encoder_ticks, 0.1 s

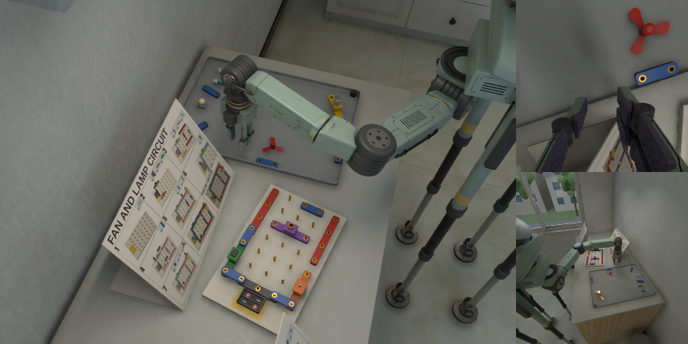R joints -64 98 82 83 83 99 91, 760 220 85, 0 1 -100, -94 35 0, 34. Torso joints 577. Base. Camera 484 1099 1227, 14 -56 -82, -96 -28 3
1318,3164,2980,2988,2995,3173,3081,34,577,0,0,2048

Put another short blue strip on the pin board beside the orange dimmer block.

1394,3160,2991,2933,3001,3166,3108,34,577,0,0,2048
